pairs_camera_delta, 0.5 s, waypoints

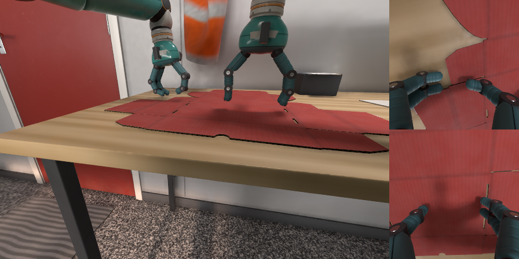R 134 -75 369, -1 93 36, 96 11 -27, 99, tips 0 -59 146, 12 57 147, -12 57 147. L -71 -107 512, 13 96 26, 85 3 -53, 38, tips 0 28 130, 12 -27 131, -12 -27 131. Base. Camera 95, 0 -94 -35

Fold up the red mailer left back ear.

R: position x=+2 y=+26 z=+12 grip=+1 thumb thumb_x=+0 thumb_y=-1 thumb_z=+0 index index_x=+0 index_y=+1 index_z=+0 middle middle_x=+0 middle_y=+1 middle_z=+0 | L: position x=+5 y=+14 z=+8 grip=+1 thumb thumb_x=+0 thumb_y=+0 thumb_z=+0 index index_x=+0 index_y=+0 index_z=+0 middle middle_x=+0 middle_y=+0 middle_z=+0 | base forward=+0 left=+0 turn_left=+0.0
